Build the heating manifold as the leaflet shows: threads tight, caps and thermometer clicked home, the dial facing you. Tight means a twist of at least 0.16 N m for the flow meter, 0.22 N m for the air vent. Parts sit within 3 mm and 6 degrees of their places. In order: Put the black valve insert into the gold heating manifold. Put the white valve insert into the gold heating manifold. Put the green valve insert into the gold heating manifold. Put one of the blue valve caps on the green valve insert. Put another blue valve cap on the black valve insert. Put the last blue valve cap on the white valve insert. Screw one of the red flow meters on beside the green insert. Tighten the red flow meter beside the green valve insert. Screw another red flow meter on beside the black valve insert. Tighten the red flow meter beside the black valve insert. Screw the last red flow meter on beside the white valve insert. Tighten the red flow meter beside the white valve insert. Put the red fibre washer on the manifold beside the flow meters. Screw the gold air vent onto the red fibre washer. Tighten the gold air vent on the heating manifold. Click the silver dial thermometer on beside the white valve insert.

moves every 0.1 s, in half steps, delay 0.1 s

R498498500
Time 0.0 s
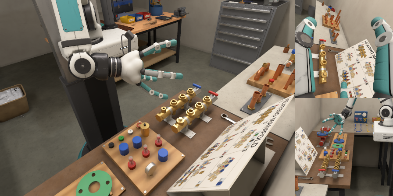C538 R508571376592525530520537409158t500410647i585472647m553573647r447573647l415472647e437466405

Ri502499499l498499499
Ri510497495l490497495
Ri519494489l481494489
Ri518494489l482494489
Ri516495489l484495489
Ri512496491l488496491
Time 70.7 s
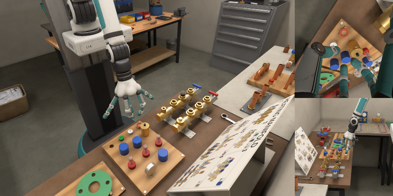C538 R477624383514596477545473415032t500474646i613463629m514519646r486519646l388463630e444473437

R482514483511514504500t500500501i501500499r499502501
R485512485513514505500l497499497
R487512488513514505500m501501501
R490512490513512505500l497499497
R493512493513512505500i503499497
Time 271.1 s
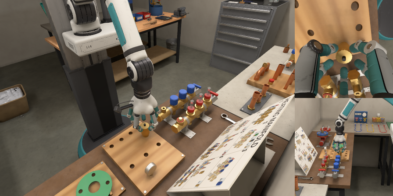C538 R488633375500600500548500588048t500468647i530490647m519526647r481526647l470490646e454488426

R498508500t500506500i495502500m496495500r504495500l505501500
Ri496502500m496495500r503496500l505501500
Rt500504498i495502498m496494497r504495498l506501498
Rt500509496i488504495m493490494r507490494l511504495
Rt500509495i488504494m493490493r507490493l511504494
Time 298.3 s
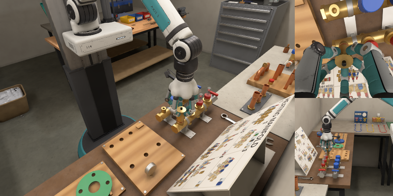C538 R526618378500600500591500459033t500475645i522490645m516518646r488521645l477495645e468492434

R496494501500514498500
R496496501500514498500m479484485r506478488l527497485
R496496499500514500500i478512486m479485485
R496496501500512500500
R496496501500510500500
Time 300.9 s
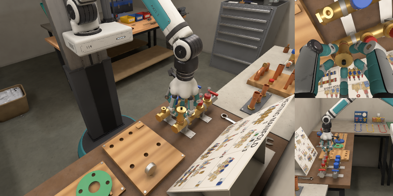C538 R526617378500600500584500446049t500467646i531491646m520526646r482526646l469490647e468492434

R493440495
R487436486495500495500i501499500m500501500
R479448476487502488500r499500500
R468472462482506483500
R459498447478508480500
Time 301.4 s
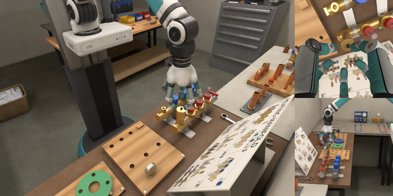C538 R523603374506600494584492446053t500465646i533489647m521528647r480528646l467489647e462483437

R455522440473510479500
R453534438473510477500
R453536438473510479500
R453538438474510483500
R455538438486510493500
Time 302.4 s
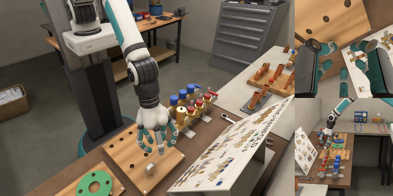C538 R500622339513597479571476434054t500465646i533489647m521528647r479528646l467489647e453493421

R470530453528508515500
R482526471525506513500
R492518489518504509500
R496506499507502505500
hold
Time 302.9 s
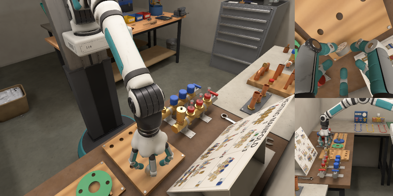C538 R494629330500600501568500427054t500465646i533489647m521528647r479528646l467489647e453515409

hold
hold
hold
R500512498500502500500
R501528496
R500542498
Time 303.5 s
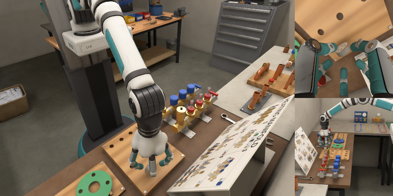C538 R494630330500600500568500426054t500465646i533489647m521528647r479528646l467489647e454517409

R500544500
R498534500
R498520500
hold
R498500502
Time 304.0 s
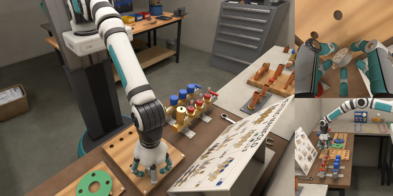C538 R494640329500600500568501426054t500465646i533489647m521528647r479528646l467489647e455525407

Rt500501500i498501500m499499500r501499500l502501500
Rt500505500i495502500m497496500r503496500l506502500
Rt500508500i492503500m495493500r505493500l509503500
Rt500510500i490503500m494491500r506492500l510503500
Rt500511500i495501500m493491500r507491500l505501500
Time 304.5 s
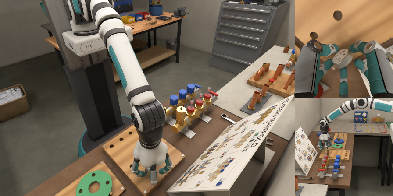C538 R494640329500600500568500426045t500470646i529491647m518525647r482525647l471491647e455525407

Rt500511500i500499499m493490500r507491500l501500499
Rt500511500m493490500r507490500
Rt500501499i491502497m498497498r502498498l510502497
Rt500506494i479506491m493491491r507491491l521506490
Rt500513489i469510483m488483483r512484484l531509482
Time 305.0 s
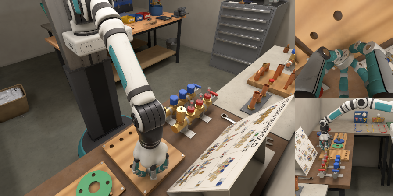C538 R494640329500600500568500426017t500483647i529491647m510513647r490513647l472492648e455525407

Rt500516488i466510479m487481482r512481483l535509478
Rt500515490m489483486r510484487
Rt500514491m491484487r509484489
Rr508484489
Ri466509480m491484488
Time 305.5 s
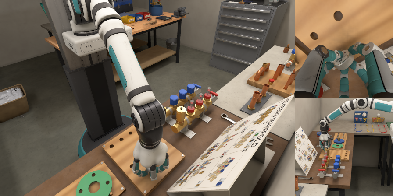C538 R494640329500600500568501426011t500485643i527492646m507511643r493511642l474493647e455525407

R500494500
R500480500
R498462500
R498444502m492483488r507484489l534508479
R500434508
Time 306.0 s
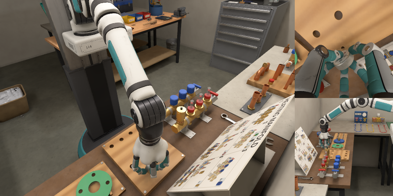C538 R494635329500600500568500426011t500485643i527493646m507511643r493511642l474493647e454522408

R507436533
R513448563i466509479m493484489r507485490l535508478
R520462586
R522474596
R523480601m494484490r506485491
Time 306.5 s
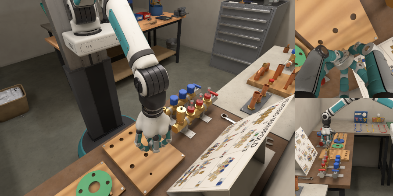C538 R498622344500600500567500426011t500485643i527493646m507511643r493511642l474493647e455503415

R523482601
R523482600
R523480600
R523480600i465509478m495484490r505485491l536507477
R523480600
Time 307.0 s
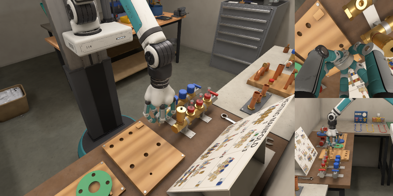C538 R504617371500600500568500426011t500485643i527493646m507511643r493511643l474493647e457487430

R522482598
R520484590
R514490567t500515491r504486492
R507498542
R502500520i465508477m496484491l536508476
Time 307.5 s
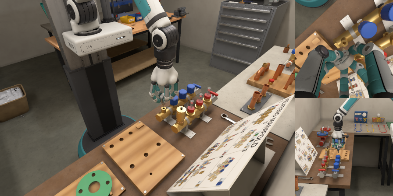C538 R510614394500600500567500426011t500485643i527493646m507511643r493511643l474493647e459477442

hold
hold
hold
R496508499499500496500t500515490i464508477m497484491r503486493
R493518497498500492500
R494524499
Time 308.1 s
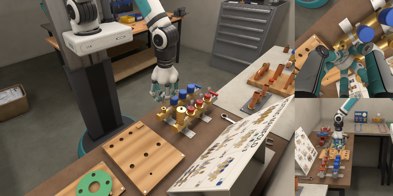C538 R510615395501600500567499426012t500485644i527492646m507511643r493511643l474493647e459477443

R494526501
R498524500
R498520500i464508476m498485492r502487493l537508475
R496520501
R496522501
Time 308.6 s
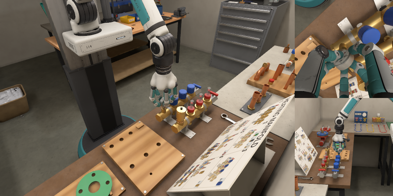C538 R510621395503600499567498426011t500485643i527492646m507511643r493511643l474493646e461480441

R498510500
R496502501t500514491i468509481m488483484r511483485l533509480
R496498501
R498494500
hold
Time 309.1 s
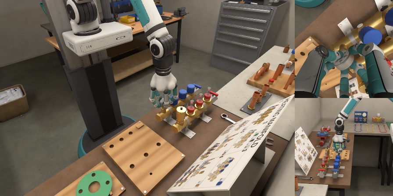C538 R510622395503600500567498426011t500485643i527493646m507511642r494511642l474493646e461480441

Rm489483486r510483486
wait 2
R498498500
R498500500t500511493i474507487m492486490r508487490l526507486
R498502500t500504498i491503497m497495497r503495497l510502497
Rt500499500i500500501m500501500r500501500l500500501
Ri500500499l499500500
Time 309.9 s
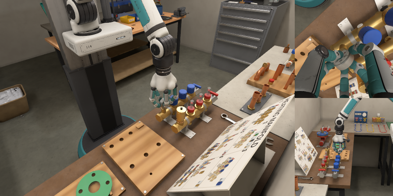C538 R510622395503600499567498426012t500484644i527492647m507511643r493512643l473493647e461480441

R496502501i500500499m500500499r500500499
Rt500500499i500500499m501500500r499500500l500500499
Rt500498500i502499500m502502500r498502500l498499499
Rt500490501i506497500m507509502r492509502l494497499
Rt500485503i508496500m511514503r489513503l493496500
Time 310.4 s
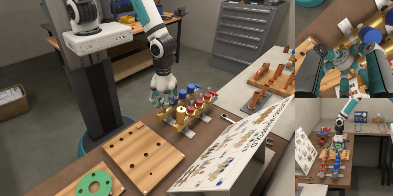C538 R510622395503600499567498426018t500481644i530492647m509514643r492514643l471493647e461480441

Rt500488502i505497500m509511503r491511503l496497500
Ri501499500l499499500
Rl502500500
Ri498501500
R498492500500500502500t500500501i497501500r499501501l502500500
R498486500501500506500i497501500
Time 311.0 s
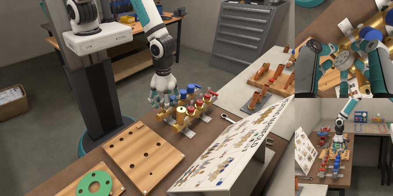C538 R510622395503600499567498426048t500467646i535489647m518526646r482526646l467490647e461480441

R498478500m501501500
R498472500t500498500i501500500m502502500r498502500l499500500
R496464501495500495500t500494500i504498500m504505500r497504500l495498500
R494458501492500491500t500491500i508497500m506507500r495507500l492497500
R495452503489500488500t500490500i510497500m507509501r494508500l490497500
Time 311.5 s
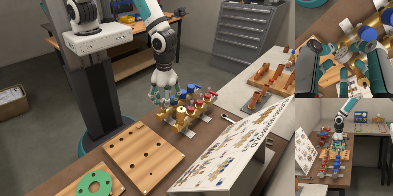C538 R510616395502600499567498426053t500465647i533489647m520528646r480528647l467489647e459477443

R493448506487500486500t500489500i511497500m507509501r493509500l489497500
R487448509485500485500t500491500i509497500m506508500r494508500l491497500
R482452514485500485500l494498500
R479454517487500484500
R476458521487500484500
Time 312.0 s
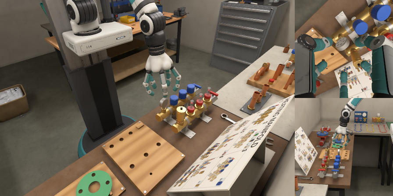C538 R508603397515598486566480428082t500450647i547485647m529540647r471540647l453485647e449466453

R474462522487502484500
R476468521485500485500
R477474519485500487500
R481478516487500486500
R484484513489500486500
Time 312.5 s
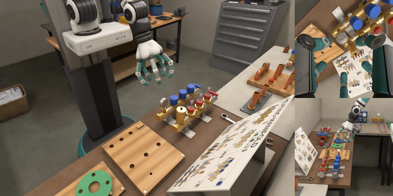C538 R503593402528592473562461432084t500450647i548485647m530541647r471541647l452485647e437458465

R487488509490500490500
R493494504495500495500
hold
hold
hold
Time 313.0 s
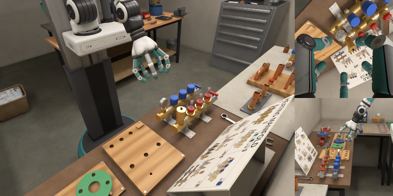C538 R501591404535588467558452434084t500450647i548485647m530541647r471541647l452485647e432457469

hold
hold
hold
hold
hold
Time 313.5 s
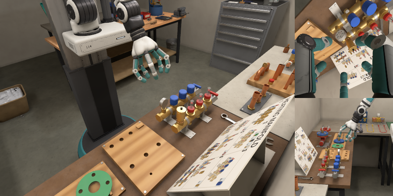C538 R501591404535588467558452434084t500450647i548485647m530541647r471541647l452485647e432457469

hold
hold
hold
hold
hold
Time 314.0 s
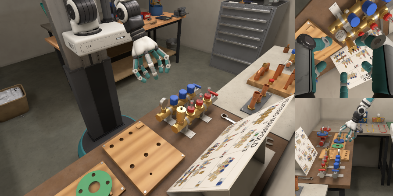C538 R501591404535588467558452434084t500450647i548485647m530541647r471541647l452485647e432457469

done
